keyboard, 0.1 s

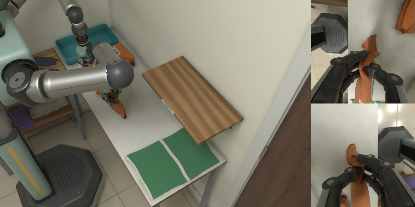R -205 1150 944, 3 100 -1, -85 2 -52, 3, tips 0 -12 145, 23 -4 144, 0 9 148, -23 0 146. L -351 1149 1186, 2 100 0, 84 -2 54, 5, tips 0 10 145, 23 1 146, 0 -12 147, -23 -6 146. Base. Camera 2130, 1 78 62, 100 -1 0

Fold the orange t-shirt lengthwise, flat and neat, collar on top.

R> d7 f5 w4 l1 x3 L> d6 f5 w5 x5
